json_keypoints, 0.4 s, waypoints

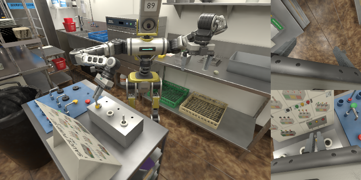R 467 -323 214, 39 -51 -77, -78 -62 1, 9. L 452 199 372, 0 0 -100, 0 100 0, 110. Base. Camera 1055 -130 646, -83 4 -55, 5 100 0
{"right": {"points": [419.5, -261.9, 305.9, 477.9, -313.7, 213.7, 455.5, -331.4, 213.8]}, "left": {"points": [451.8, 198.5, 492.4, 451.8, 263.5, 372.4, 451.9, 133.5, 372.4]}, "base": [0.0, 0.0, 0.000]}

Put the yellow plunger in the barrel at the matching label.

{"right": {"points": [448.5, -193.0, 300.6, 505.4, -245.7, 208.5, 490.2, -258.6, 208.7]}, "left": {"points": [452.0, 198.8, 492.2, 451.9, 263.7, 372.1, 452.0, 133.7, 372.2]}}
